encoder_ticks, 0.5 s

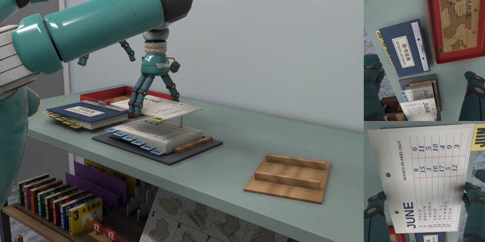R joints 128 46 -96 92 -70 77 54, 503 -42 104, 0 -1 -100, -97 -26 0, 126, tips 0 -83 141, 12 82 142, -12 82 142. L joints 125 76 -84 99 -70 94 51, 499 242 192, 0 1 -100, 100 1 0, 126, tips 0 88 137, 12 -87 138, -12 -88 138. Torso joints 416. Base. Camera -123 -1059 406, 55 79 -28, 82 -57 1
3505,2572,961,3099,1257,2929,2664,126,0,-83,141,12,82,142,-12,82,142,3466,2914,1088,3177,1255,3115,2623,126,0,88,137,12,-87,138,-12,-88,138,416,0,0,2048

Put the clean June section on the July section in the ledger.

3491,2553,947,3097,1234,2917,2676,126,0,-76,144,12,78,144,-12,78,143,3466,2915,1088,3177,1255,3115,2623,126,0,87,137,12,-87,138,-12,-87,139,416,0,0,2048
